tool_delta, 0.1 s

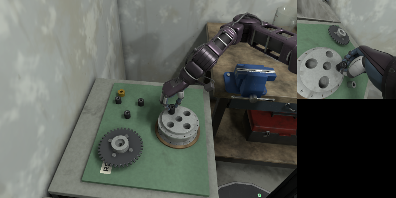R 74 582 515, 0 100 -1, -98 0 -21, 16, tips 13 24 104, 20 54 105, 5 51 105, -9 36 47, -18 35 43. Base. Camera 693, -1 73 69, 100 1 0

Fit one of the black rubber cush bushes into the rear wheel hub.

R499501501498507500485t502513496i498491497m500496498r500500500l501499501
